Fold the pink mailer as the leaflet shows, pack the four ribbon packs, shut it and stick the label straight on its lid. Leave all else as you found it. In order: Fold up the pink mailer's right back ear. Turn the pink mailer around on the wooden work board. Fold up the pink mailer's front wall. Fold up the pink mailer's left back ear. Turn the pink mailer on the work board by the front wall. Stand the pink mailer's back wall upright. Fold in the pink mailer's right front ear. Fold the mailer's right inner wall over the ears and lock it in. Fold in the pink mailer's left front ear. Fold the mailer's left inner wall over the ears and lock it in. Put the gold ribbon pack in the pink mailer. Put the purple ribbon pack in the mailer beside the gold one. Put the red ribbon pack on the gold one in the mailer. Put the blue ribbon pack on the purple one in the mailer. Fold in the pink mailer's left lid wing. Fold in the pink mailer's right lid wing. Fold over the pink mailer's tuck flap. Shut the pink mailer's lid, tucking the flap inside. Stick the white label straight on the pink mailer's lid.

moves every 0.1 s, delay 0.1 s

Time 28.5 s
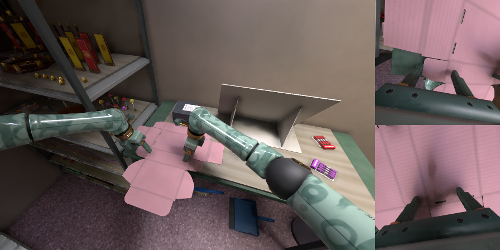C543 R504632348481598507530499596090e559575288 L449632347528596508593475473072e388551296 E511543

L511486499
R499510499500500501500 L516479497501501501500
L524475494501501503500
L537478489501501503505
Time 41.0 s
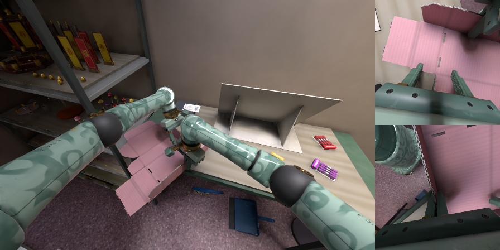C543 R503631328493600493431500572003e562579285 L493629361530590468429499430070e443561315 E511543

L483466499513500511500
L483485476509499506500
R501500498 L480498460507499503500
R506500493 L477501453507499501500
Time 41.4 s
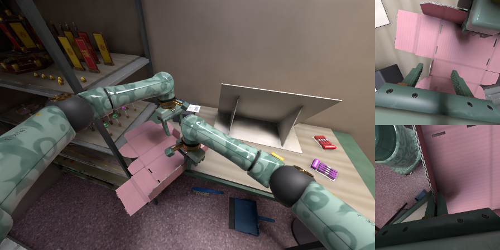C543 R503631328493600493431500572003e562579285 L485613360513598489429501429070e427551316 E511543

R511500489500499499500 L474503451506499500500
R513500488 L468506454504499499500
R512500489500499500500 L463509457504500497500
R512500489 L460511459504500496500
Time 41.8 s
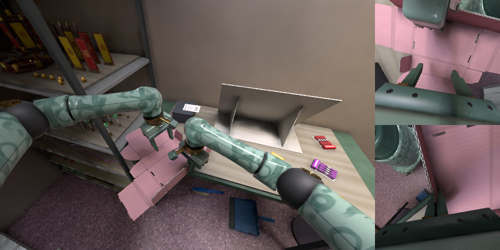C543 R507631324494600494430500572003e567581284 L474614341513599499431508428070e404551307 E511543

R510500490 L461510461503500496500
R506500494499499499500 L462510462503500496500
L468508468503500497500
L481505481
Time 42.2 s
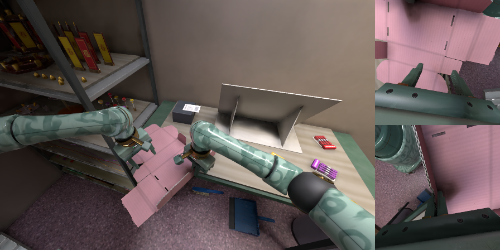C543 R511631321493600493430500571003e573582283 L458618324519598505432517429070e383552290 E511543

L493502493
hold
hold
hold
